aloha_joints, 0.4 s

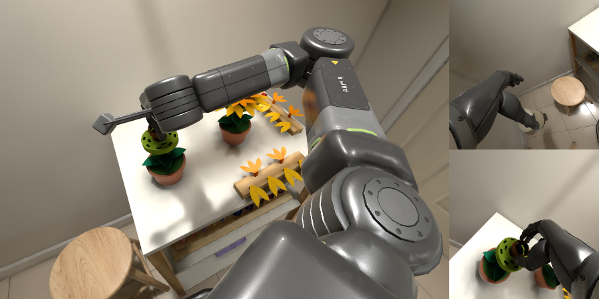R joints 101 59 -95 136 43 -93 95, 448 -235 1010, 24 -8 -97, 92 -30 26, 38, tips 15 20 124, 24 73 125, 7 73 125, -10 40 63, -21 39 57. L joints 97 69 -65 125 81 -86 46, 415 260 1095, 0 -1 -100, -99 17 0, 96, tips 15 12 123, 21 -106 124, 4 -106 125, -13 -107 122, -28 -104 102. Torso joints 275. Base. Head -47 46. Camera 73 -58 1364, 44 -51 -74, -73 -69 4
[1.695, 1.211, -1.141, 2.184, 1.413, -1.507, 0.797, 1.00, 0.015, 0.012, 0.123, 0.021, -0.106, 0.124, 0.004, -0.106, 0.125, -0.013, -0.107, 0.122, -0.028, -0.104, 0.102, 1.770, 1.021, -1.660, 2.370, 0.746, -1.627, 1.652, 0.40, 0.015, 0.020, 0.124, 0.024, 0.073, 0.125, 0.007, 0.073, 0.125, -0.010, 0.040, 0.063, -0.021, 0.039, 0.057, 0.275, 0.000, 0.000, 0.000, -0.815, 0.804]

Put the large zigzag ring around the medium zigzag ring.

[1.695, 1.211, -1.141, 2.184, 1.413, -1.507, 0.797, 1.00, 0.015, 0.012, 0.123, 0.021, -0.106, 0.124, 0.004, -0.106, 0.125, -0.013, -0.107, 0.122, -0.028, -0.104, 0.102, 1.765, 1.022, -1.654, 2.339, 0.774, -1.606, 1.631, 0.37, 0.015, 0.022, 0.124, 0.024, 0.072, 0.125, 0.007, 0.072, 0.125, -0.010, 0.040, 0.063, -0.021, 0.039, 0.057, 0.275, 0.000, 0.000, 0.000, -0.814, 0.804]
